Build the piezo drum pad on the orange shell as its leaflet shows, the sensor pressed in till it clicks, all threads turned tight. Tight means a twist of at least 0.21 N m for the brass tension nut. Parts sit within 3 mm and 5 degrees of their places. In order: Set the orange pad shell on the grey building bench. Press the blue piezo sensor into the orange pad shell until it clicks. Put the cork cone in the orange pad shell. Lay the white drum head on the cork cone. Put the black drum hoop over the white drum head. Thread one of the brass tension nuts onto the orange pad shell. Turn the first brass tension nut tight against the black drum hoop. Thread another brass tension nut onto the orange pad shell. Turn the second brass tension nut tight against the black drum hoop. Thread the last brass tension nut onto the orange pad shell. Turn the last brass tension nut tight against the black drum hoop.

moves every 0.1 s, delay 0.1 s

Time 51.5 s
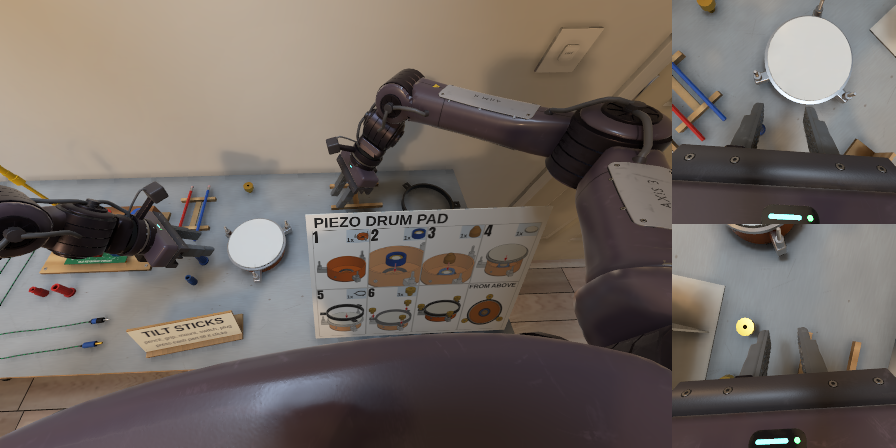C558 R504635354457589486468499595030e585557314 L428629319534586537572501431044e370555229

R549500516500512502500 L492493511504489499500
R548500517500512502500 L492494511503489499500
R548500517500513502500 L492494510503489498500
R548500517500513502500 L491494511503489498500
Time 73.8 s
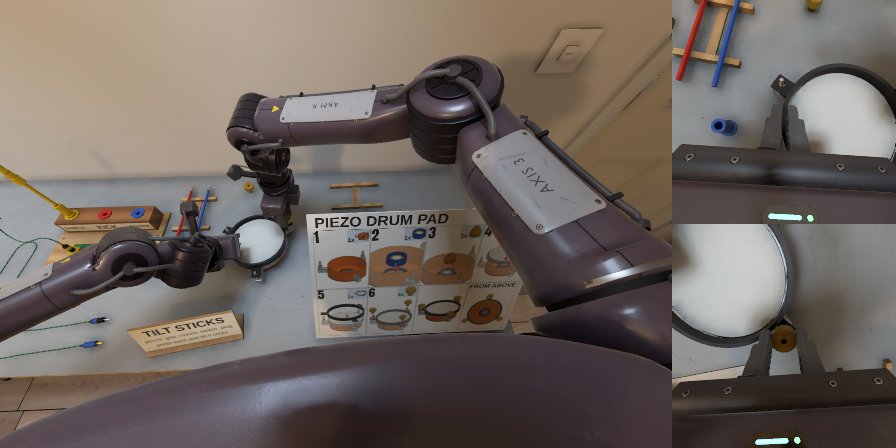C558 R469641343500600500519500598026e535547317 L434643328490578561599500516005e375572244

R501501498500551500500e497501499
R501501498500551500500e497502498
R501501498500552500500e497502499
R501501498500551500500e497502499
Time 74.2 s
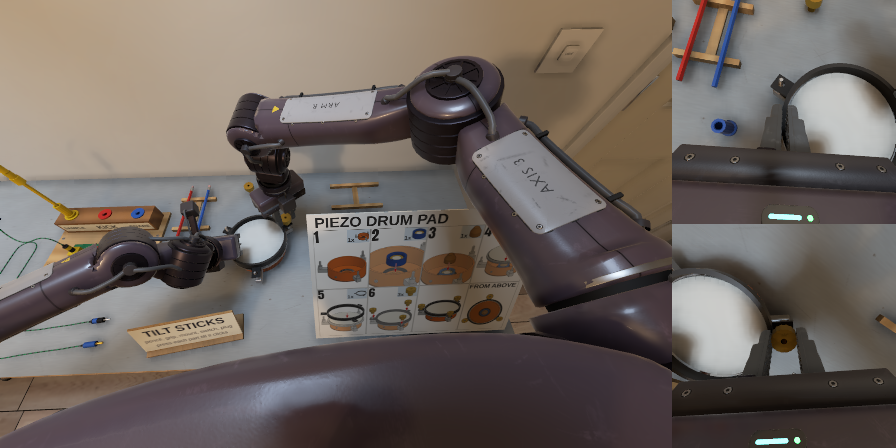C558 R469641343500600500583500556026e535547317 L434643328490578561599500516005e375572243

R501501498499551500500e497501500
R501501498499551500500e497502500
R501501498500551500500e497502499
R501501498500552500500e497502499
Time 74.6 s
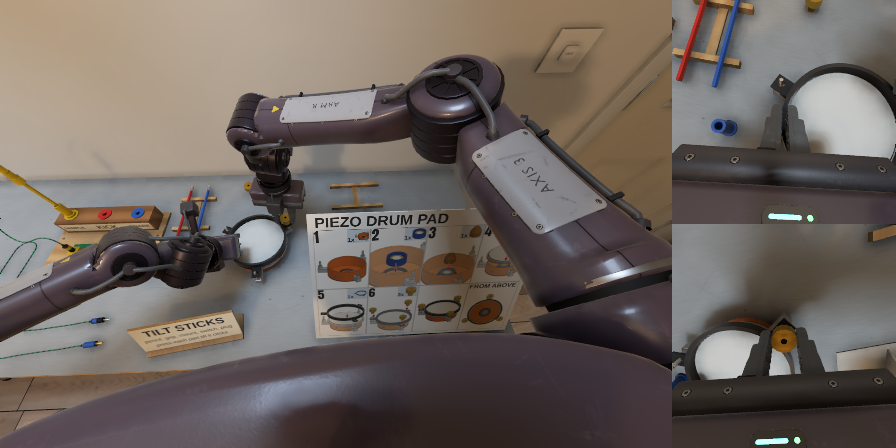C558 R469641343500600500598500482026e535547317 L434643328490578561599500516005e375572244

R501501498499552500500e497500500
R501501498499551500500e497501500
R501501498500551500500e497502499
R501501498500551500500e498504500
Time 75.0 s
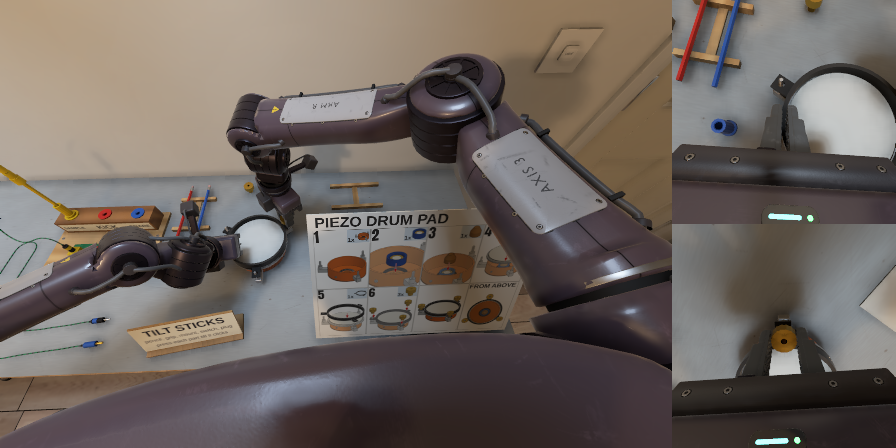C558 R469641343500600500557500418026e535546317 L434643328490578561599500516005e375572244

R501501498499551500500e497505499
R501501498499551500500e497503500
R501501498500551500500e497500500
R501501498500551500500e496500498
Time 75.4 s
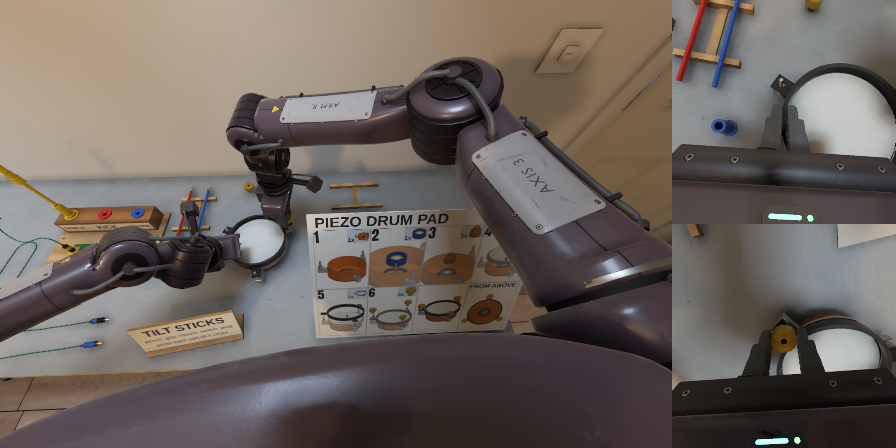C558 R469641343500600500473500404026e535547317 L434643328490578561599501515005e375572244

R501501498499552500500e496500499
R501501498499552500500
R501501498500549500510e499510500
R501501498500538501500
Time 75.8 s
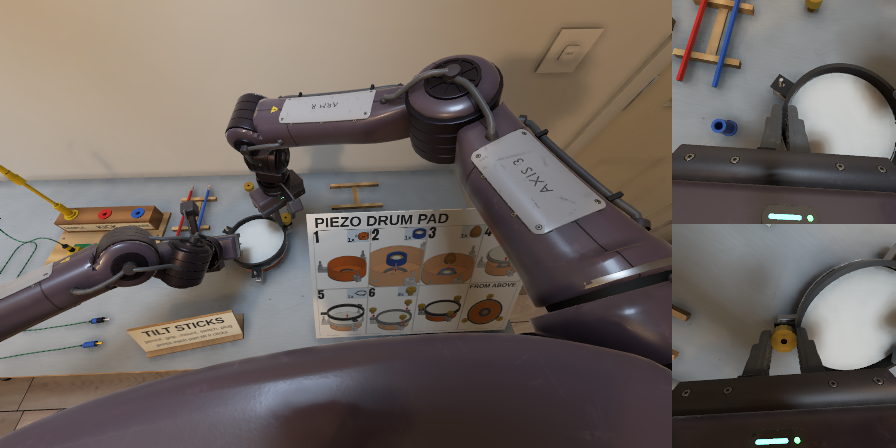C558 R469641343500600500418500443026e535547317 L434643328490578561599501516005e375572244

R501501498500524501500
R501501498499512500500
hold
hold
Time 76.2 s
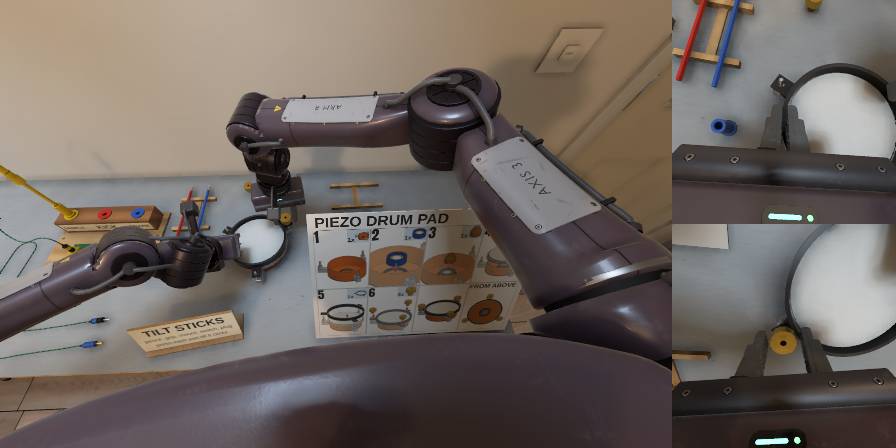C558 R469642342500600499402500480036e535550317 L434643328490578561599500516005e375572244

hold
hold
hold
R502499500500492500500
R502499501501482500500
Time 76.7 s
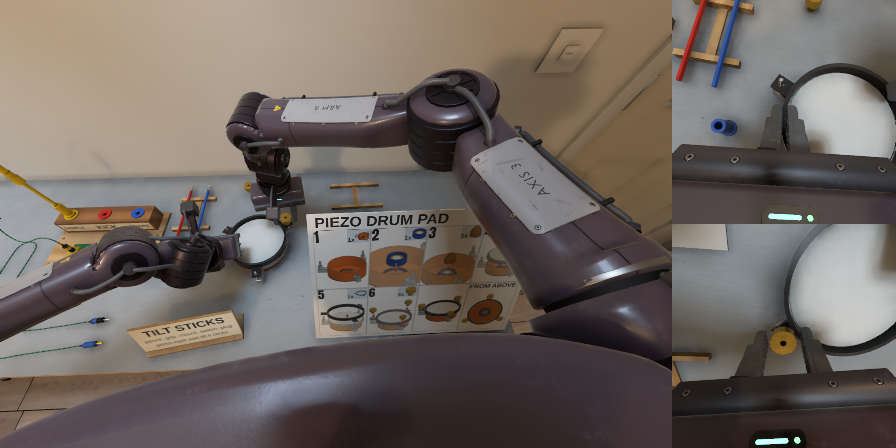C558 R469642342500600499402500479036e535550317 L434643328490578561599500516005e375572244

R502499501501468501500
R502499500500456501500e495489497
R502499499500451500500
R501499498500449500500
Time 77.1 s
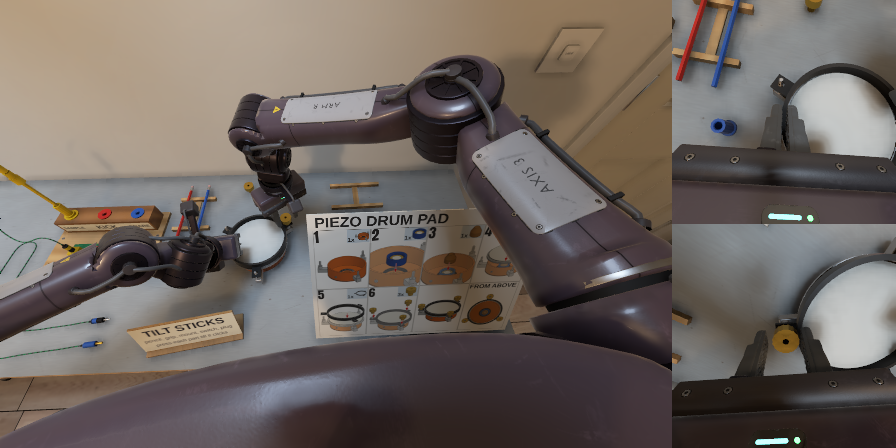C558 R470641343500600500428500431036e535547317 L434643328490578561599500516005e375572243

R501499499500449500500e491487496
R501499500501449500500
R501499499501449501500
R501499498500450501500e492486495
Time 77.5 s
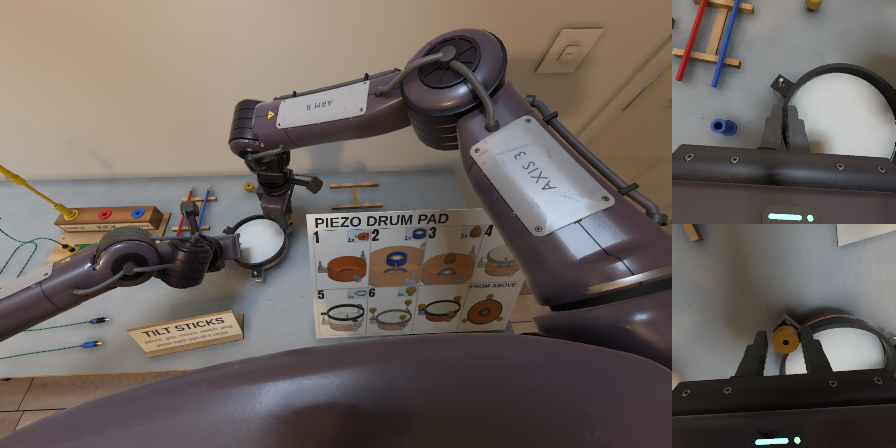C558 R470642343500600500498500400036e532540316 L434643328490578561599500516005e375572244

R502499499500450500500e493491496
R501499500500450500500e497501499
R501500499500449500500e498504500
R502499499501449500500e497500499
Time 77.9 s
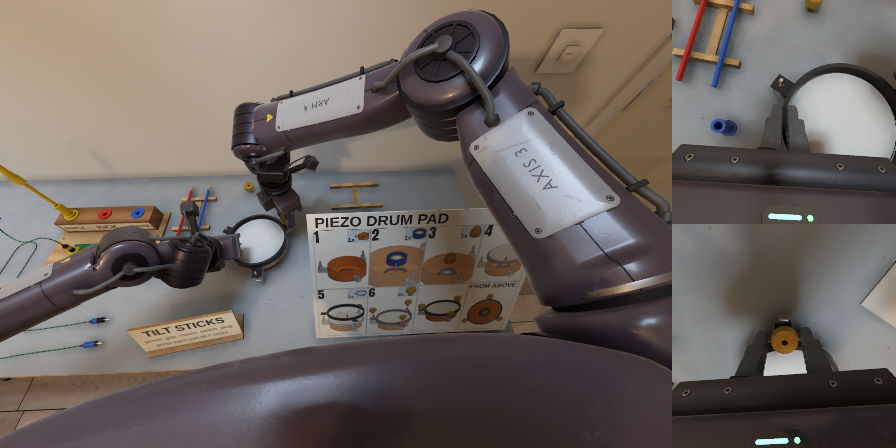C558 R469642343500600499569500427036e531537315 L434643328490578561599500516005e375572244

R501499499501450500500e497501499
R501499499500450501500e499502500
R501499499500449501500e499502500
R502499500500449500500e497501499
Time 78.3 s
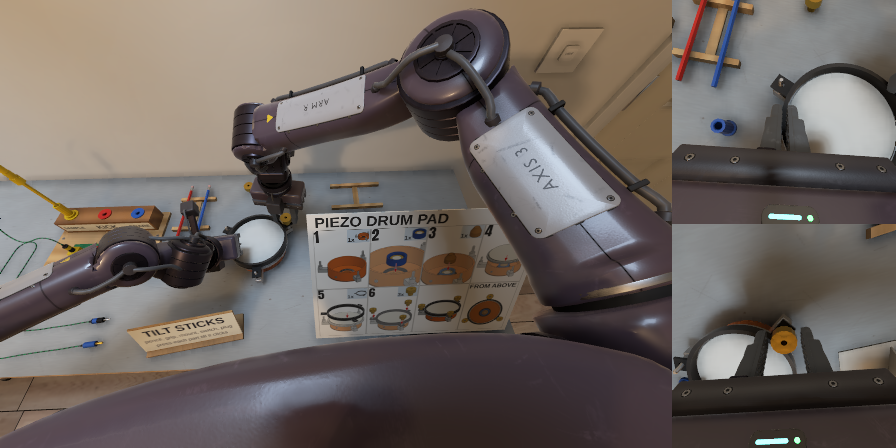C558 R470641343500600499600500497036e531537315 L434643328490578561599500516005e375572244

R501499499500450500500e497502499
R501499499501449500500e498503500
R501499499501449500500e499502500
R502500499500449500500e497501499
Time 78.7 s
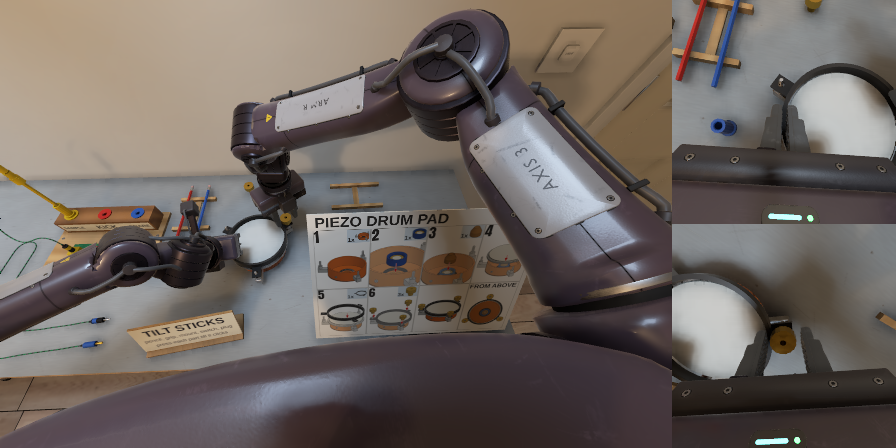C558 R469641343500600500573500569036e531537315 L434643328490578561599500516005e375572243

R502500499500449500500e497501499
R501499499500449501500e497500499
R501499499500450501500e499501500
R501499499500450500500e498504500
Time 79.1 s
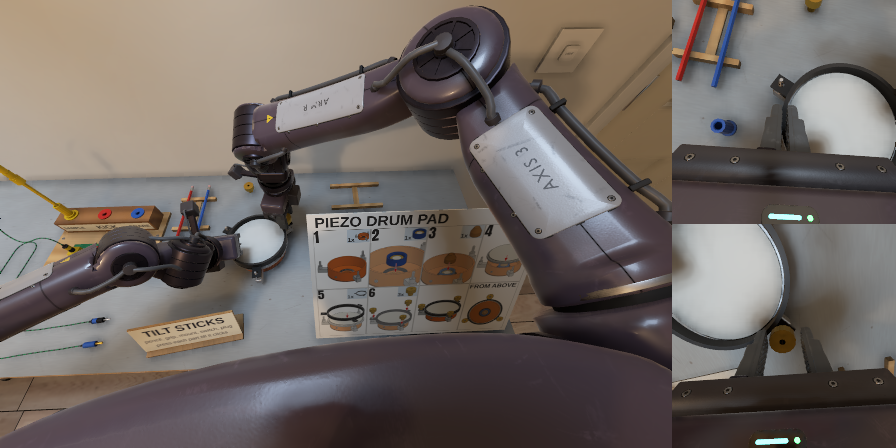C558 R469641343500600500503500600036e531536315 L434643328490578561599500516005e375572244

R501499499500449500500e498504500
R501499499500450500500
R502499499500457500500e495495497
R501499498500465500500
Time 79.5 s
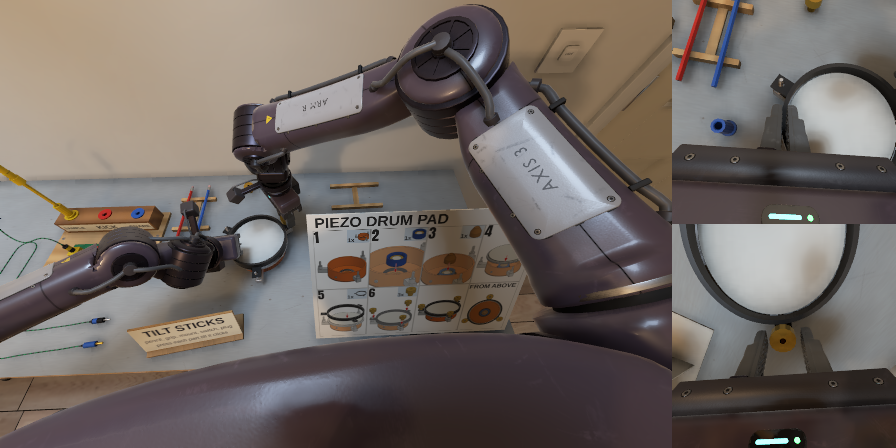C558 R469641343500600500434500575036e530536314 L434643328490578561599500516005e375572243

R501500499500480501500
hold
hold
R501499499500500500484
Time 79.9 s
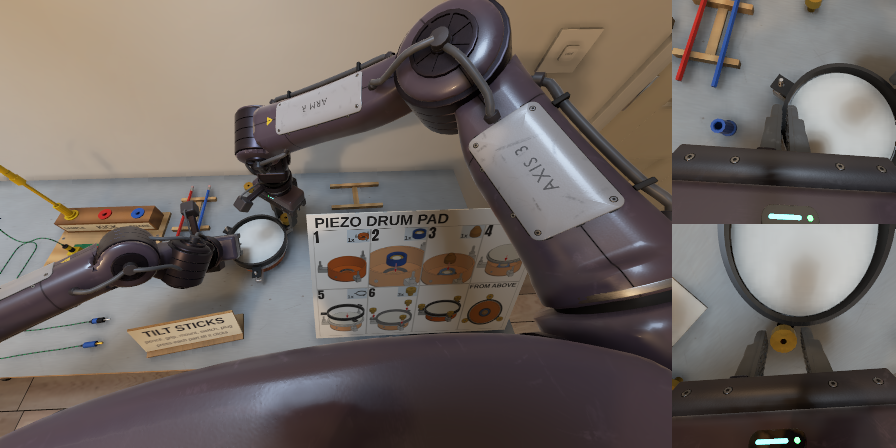C558 R469642343499600499417500556036e530534314 L434643328490578561599500516005e375572243

hold
hold
R502499499
hold
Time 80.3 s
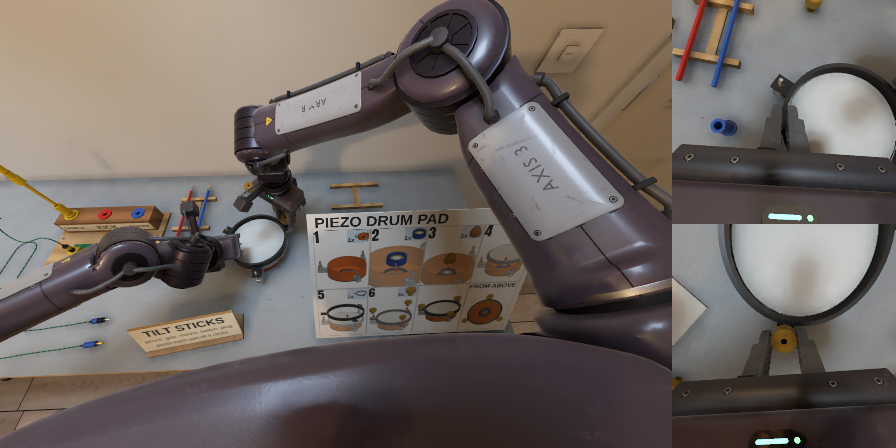C558 R469642343499600499417500556027e530534314 L434643328490578561599500516005e375572243

hold
R501499499500504500493
R501499499500523500500
R501499499500543500500
R501499499500552500500
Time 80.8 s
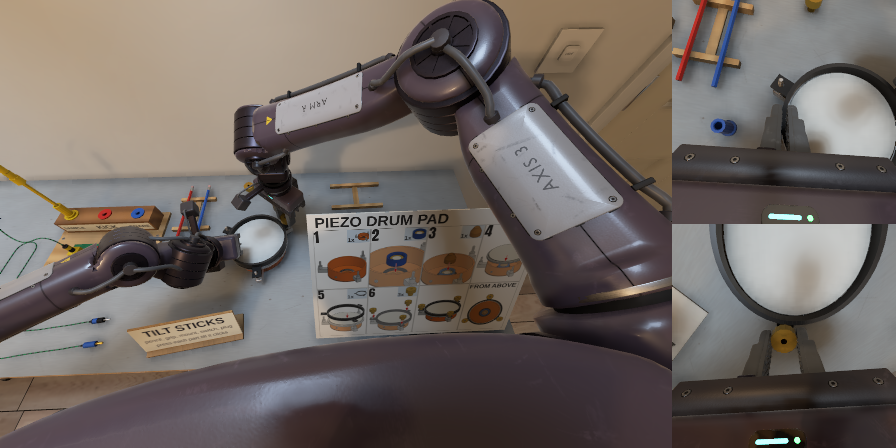C558 R469642343500600500427500568026e530535314 L434643328490578561599500516005e375572244

R501499499500553500500
R501499499500553500500
R501499499500553500500
R501499499499554500500
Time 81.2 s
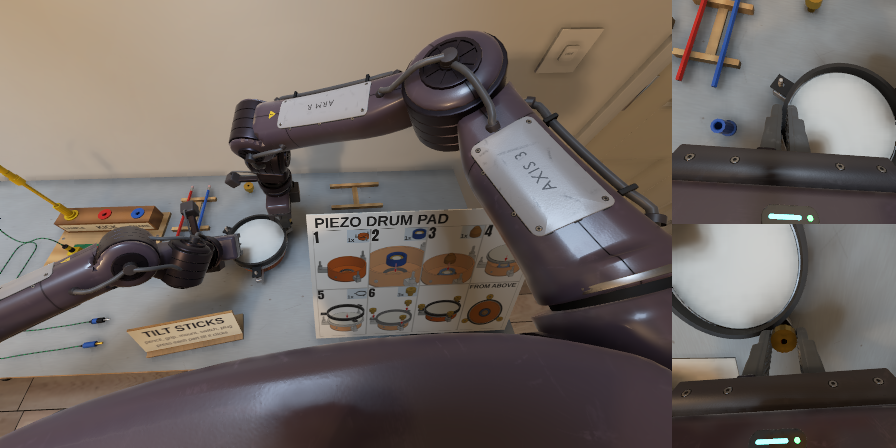C558 R469642343500600500498500600026e533542316 L434643328490578561599500516005e375572243

R501499499499553500500
R501499499500553500500e499507500
R502499499500553500500e499503500
R502499499500553500504e499502501
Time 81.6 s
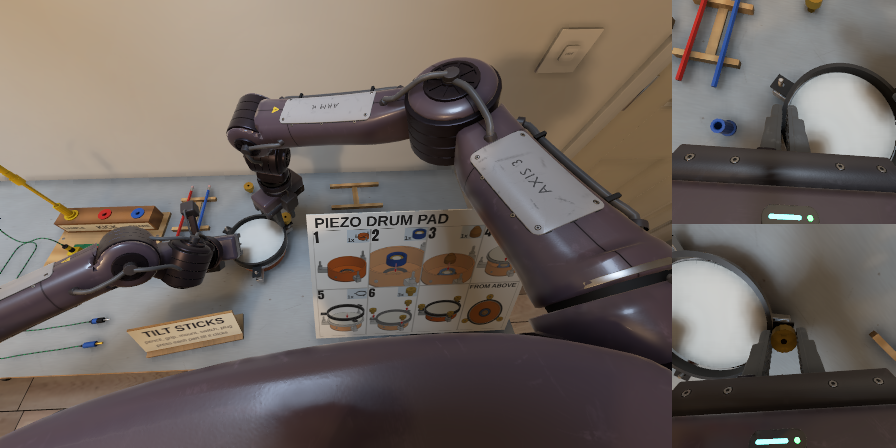C558 R469642343500600500579500561026e535547317 L434643328490578561599500516005e375572243

R502499499500553500500e498498500
R502499499500554500500
R501499499500554500500e498503500
R501498499500553500500e497497500
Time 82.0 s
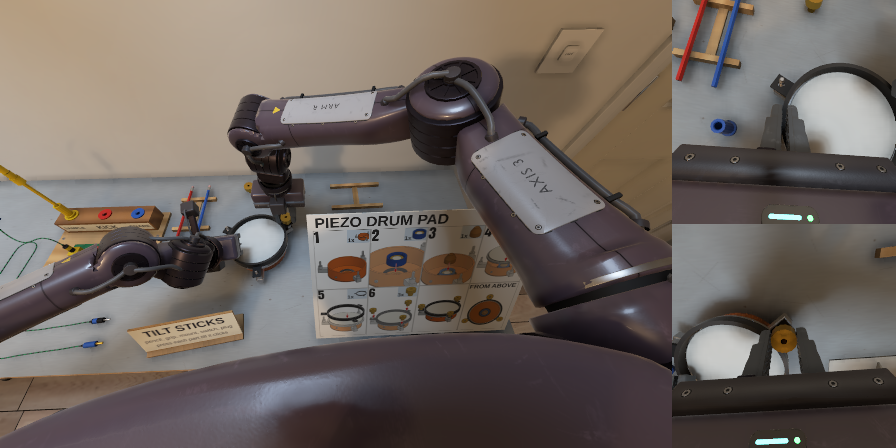C558 R470642343500600500600500494026e535548317 L434643328490578561599500516005e375572244

R501498499500553500500e497499499
R501498499500553500500e497500499
R502498499500553500500e497500498
R502498499499554500500e497498499
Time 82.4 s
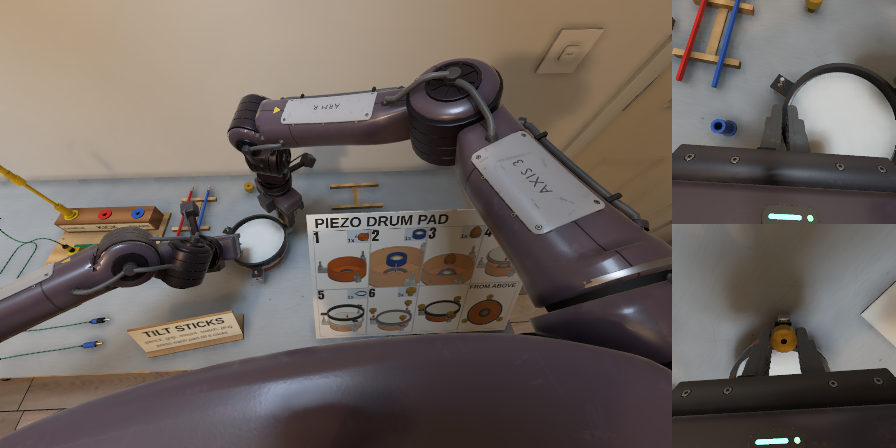C558 R469642343500600500564500423026e535547317 L434643328490578561599500516005e375572243

R502498499499554500500
R501498499500553500500e498502500
R501499499500553500500e496497499
R501498498499554500500e496500498
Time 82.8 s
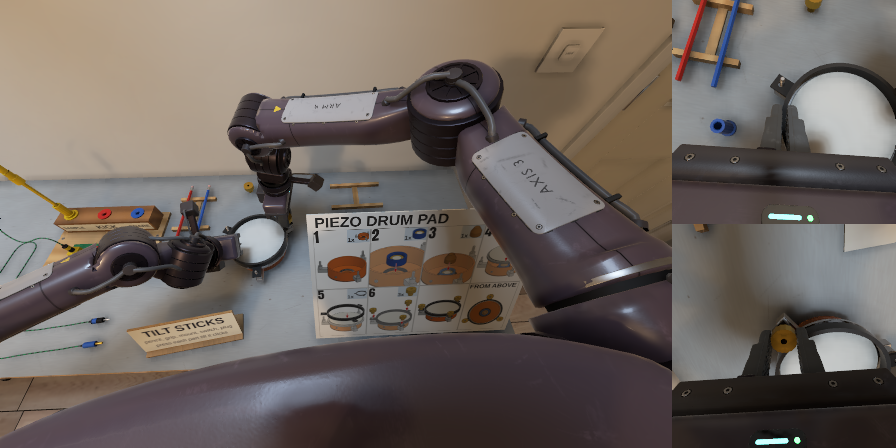C558 R469642343499600500487500401026e535547317 L434643328490578561599500516005e375572243

R501498498499554500500e497501499
R501498498499553500500e498504500
R501498498500551500510e498502500
R501499498500539500500
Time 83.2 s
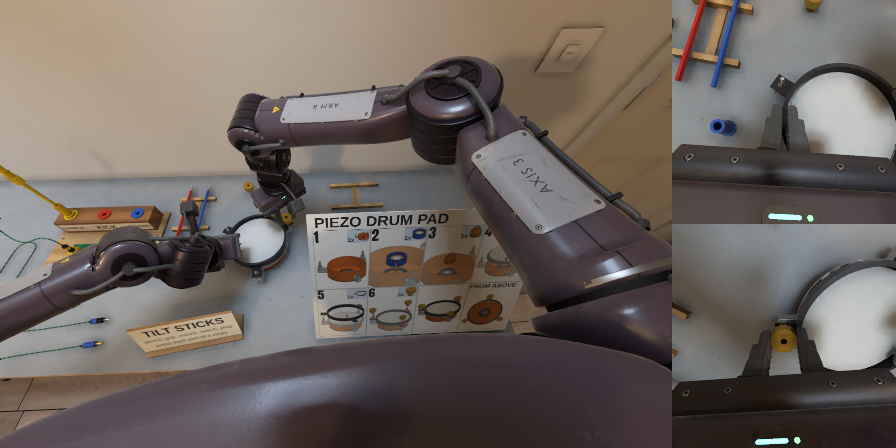C558 R470641343500600500418500442026e535547317 L434642328490578561599500516005e375572243

R501499498500524500500
R501499498499512501500
hold
R502499500500500500500
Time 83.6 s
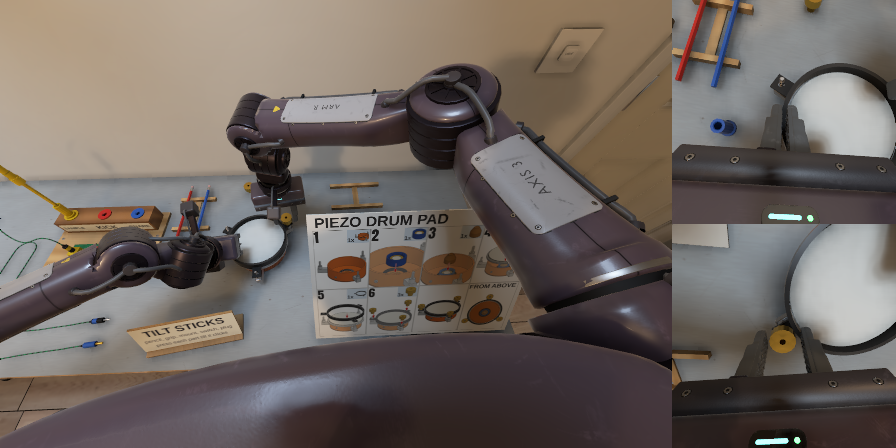C558 R469642343500600500402499480036e535549317 L434643328490578561599500516005e375572243

hold
hold
hold
R501499499500478500500
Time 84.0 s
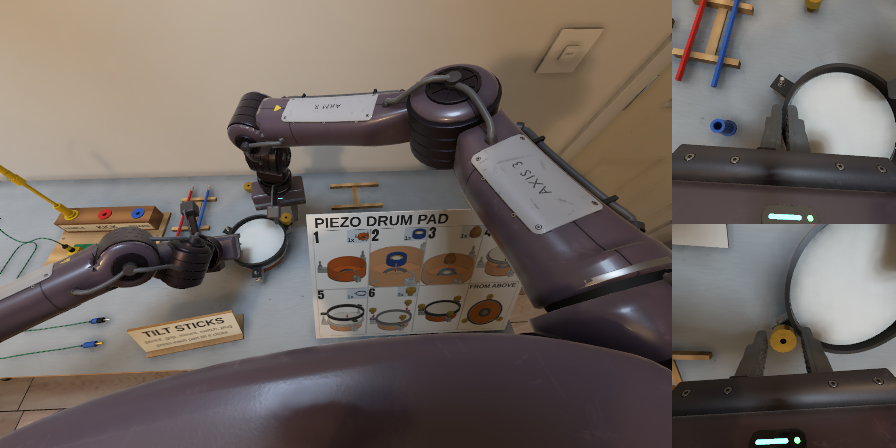C558 R469641343500600499402500481036e535549317 L434643328490578561599500516005e375572243

R501499499500456500500e495488499
R501500498501448500500
R501499498501448500500
R501499499500448500500e494486497
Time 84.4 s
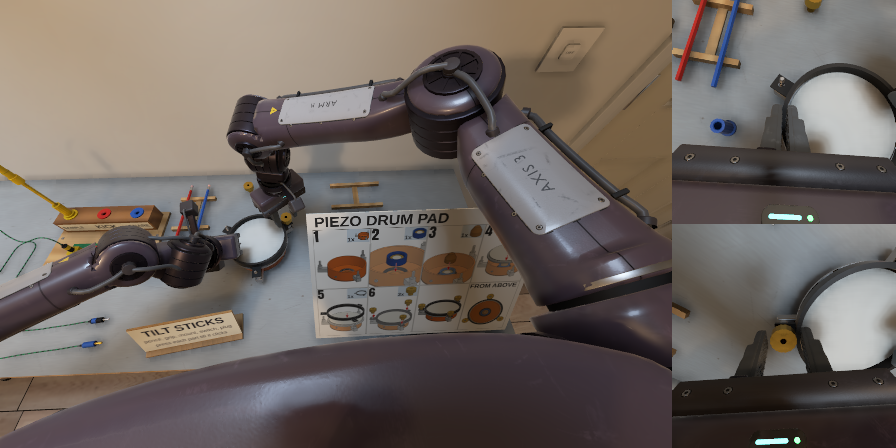C558 R469641343500600500433500426036e534544317 L434642328490578561599500516005e375572243

R502499499500448500500
R502499499500448500500
R501499499500448500500
R501499499500448501500e495493497
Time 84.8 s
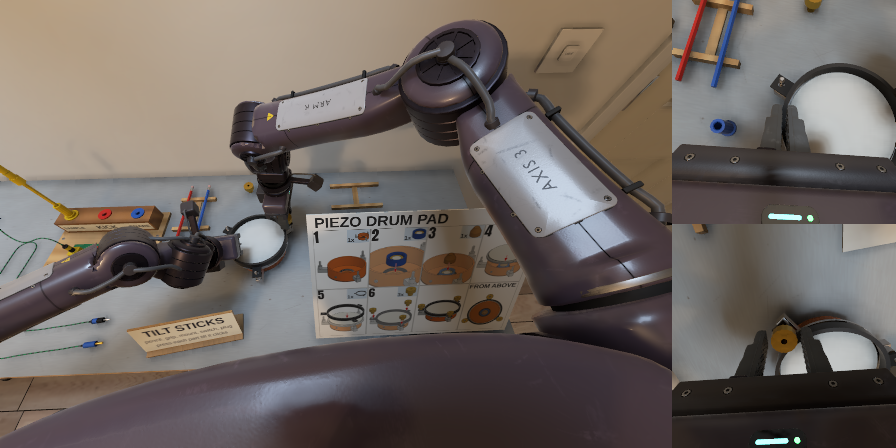C558 R469642343500600500506500400036e532539316 L434643328490578561599500516005e375572243

R501499499500448501500e498499499
R502499499501448500500e499502500
R501499499501448500500e498503500
R501500499500448500500e498504500
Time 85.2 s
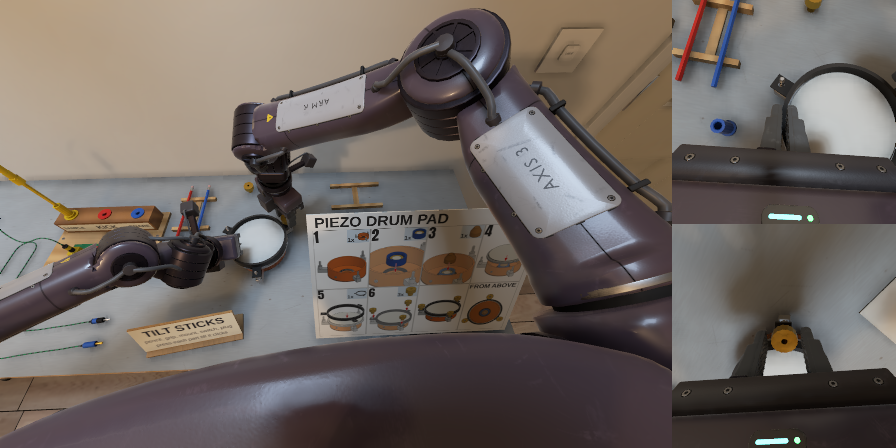C558 R469641343500600500576500436036e531537315 L434643328490578561599500516005e375572243

R501500499500448500500
R501499499500448500500e496498498
R501498499500447501500e499503500
R502499499500448501500e500505501
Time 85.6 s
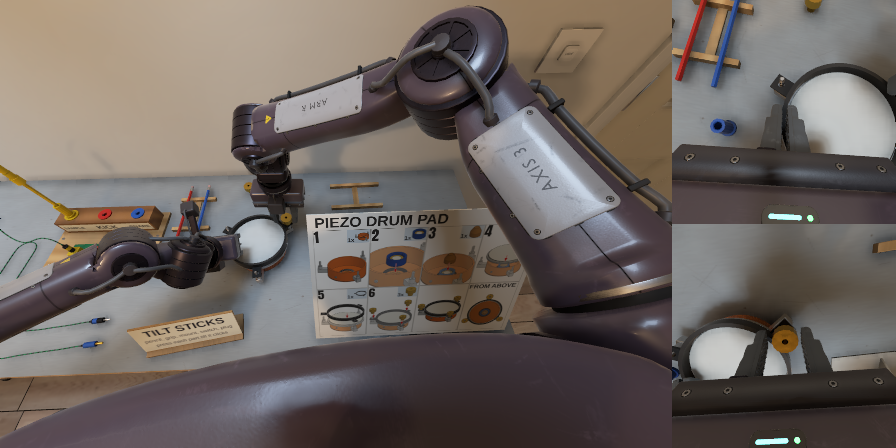C558 R469641343500600499599500510036e530536315 L434643328490578561599500516005e375572243

R501499499501448500500e499503500
R501499499501448500500e497500499
R501500499500448500500e497501499
R501499499500447500500e499503500
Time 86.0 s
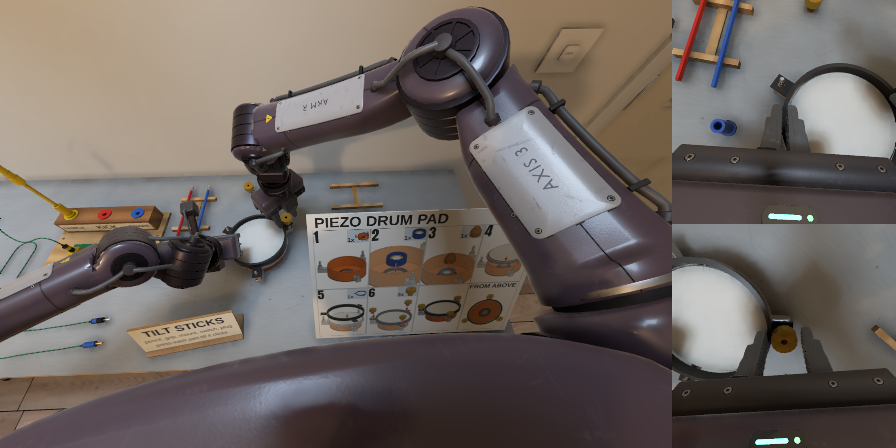C558 R469641343500600500562500579036e531536315 L434643328490578561599500516005e375572243

R501500499500448501500e499502500
R501499499500448501500e499501500
R501499499500448500500e497501499
R501499499500448500500e497502499
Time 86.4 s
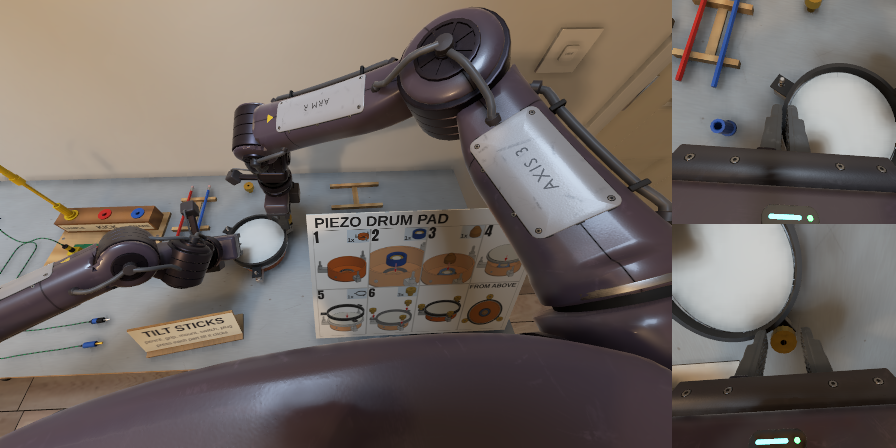C558 R469641343500600500486500599036e531536315 L434643328490578561599500516005e375572243

R501499499501449500500e499503500
R502499499500456500500
R502499499500465500500
R501499499500480500500
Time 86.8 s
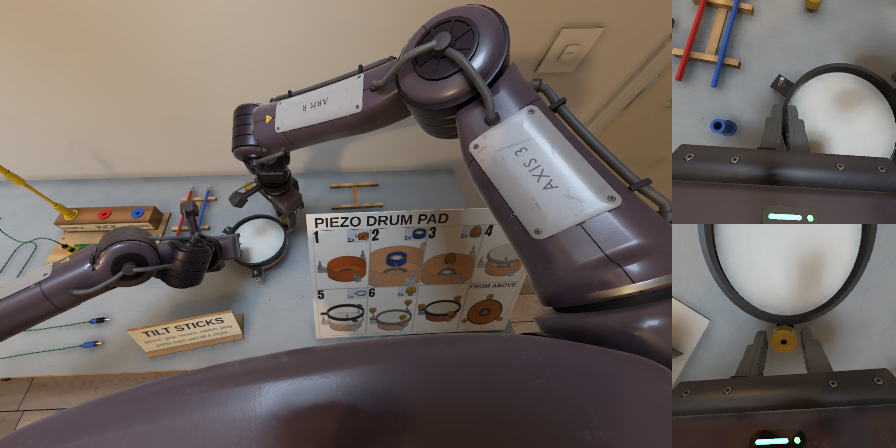C558 R469641343500600500424500565036e530536314 L434643328490578561599500516005e375572243

R501499499500494500500
hold
R502500499500500501484
hold
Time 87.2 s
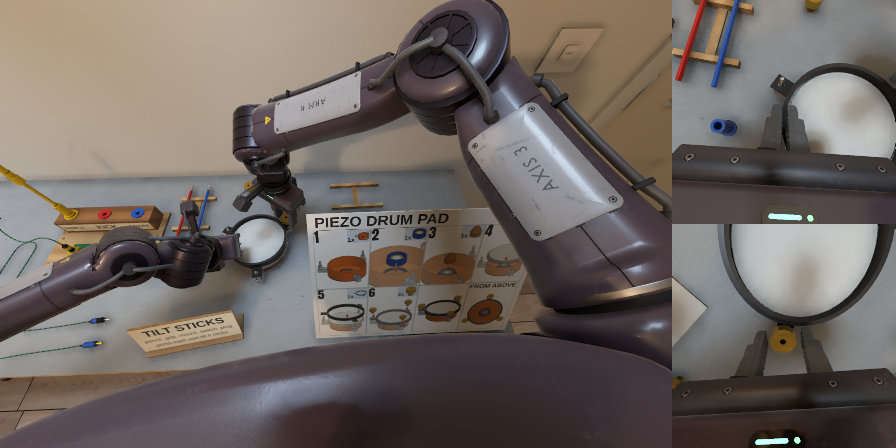C558 R469641343500600500417500556036e529534314 L434643328490578561599500516005e375572243

R501499499
hold
hold
hold
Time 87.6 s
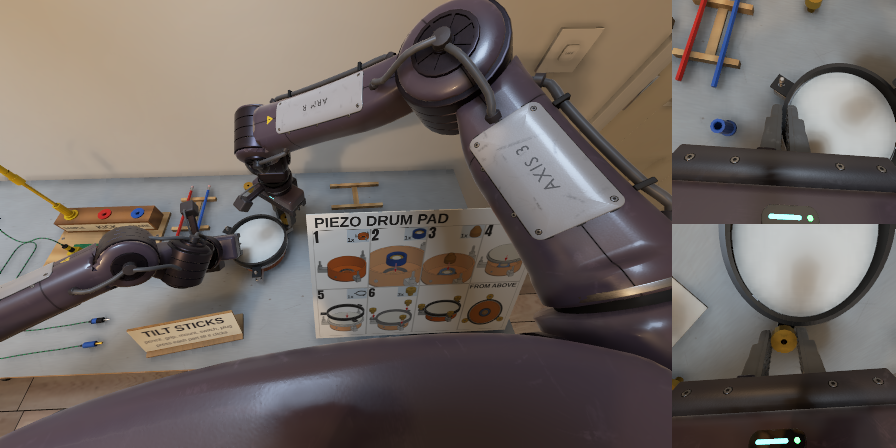C558 R469641343499600499417500556027e530534314 L434643328490578561599500516005e375572243

R501499499500504500500
R501499499500523500492
R501499499500543500500
R501499499500552500500
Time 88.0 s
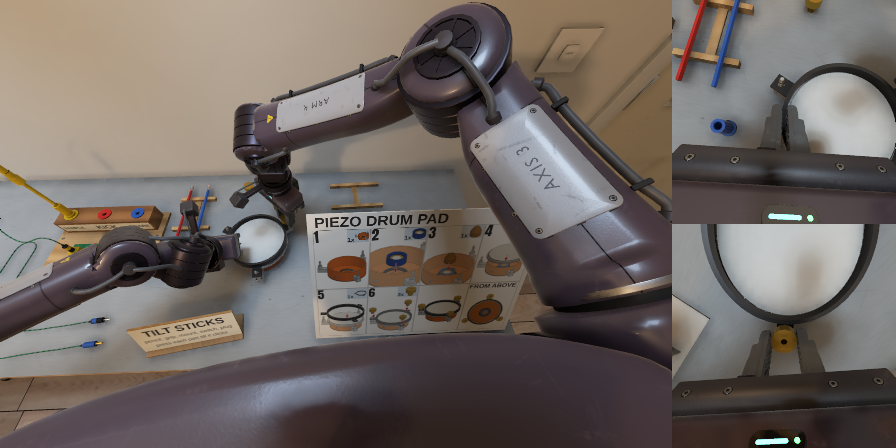C558 R469641343499600500433500575027e531535315 L434643328490578561599500516005e375572243

R501499499500553500500
R501499499499553500500
R501499498499553500500
R501499498499553500500
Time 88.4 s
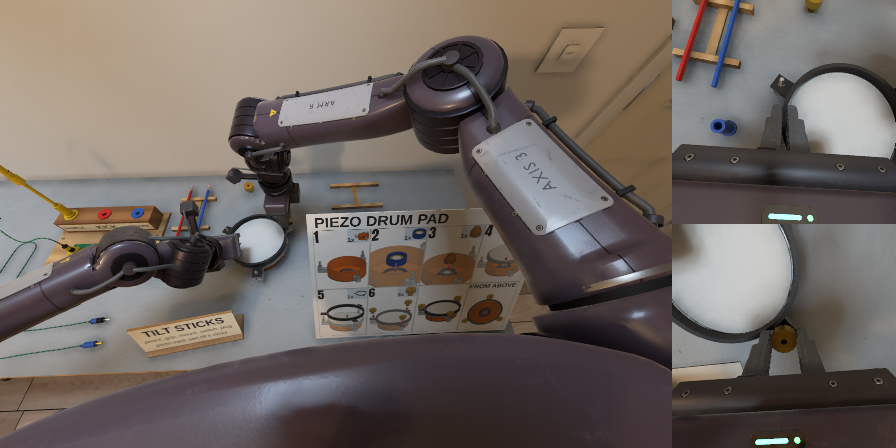C558 R469641343500600500509500600027e533542316 L434643328490578561599500516005e375572243

R501499499499553500500
R501499499500553500500e499506501
R501499498500554500500e497501498
R501499498500554500500e497500499
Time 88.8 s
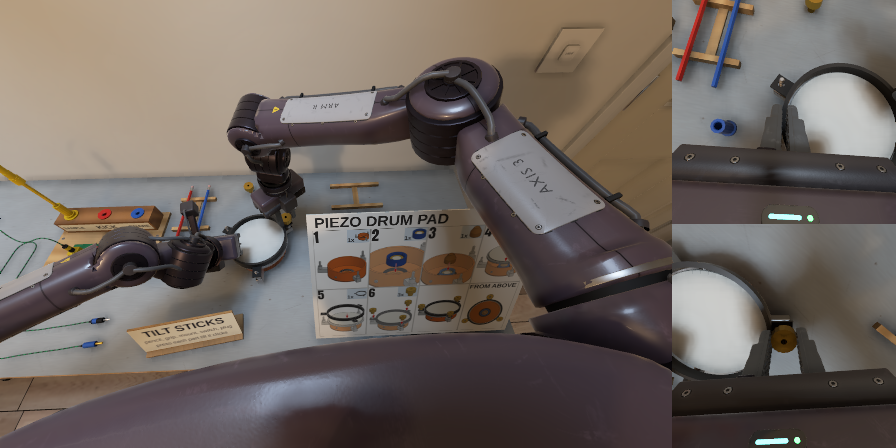C558 R469642343500600500579500561027e535547317 L434643328490578561599500516005e375572243

R501499499500553500500e496500498
R501499499500553500500e497502499
R501499499500553500500e497501499
R501499499500553500500e497500500
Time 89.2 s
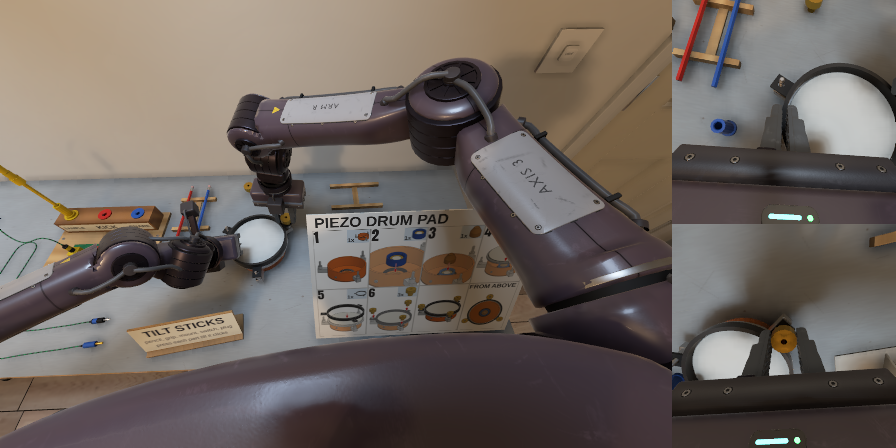C558 R469642343500600500599500484027e534547317 L434643328490578561599500516005e375572243

R501499499500554500500e497501499
R501499499500554500500e497502499
R501499499500553500500e497501499
R501499499499553500500e497500500
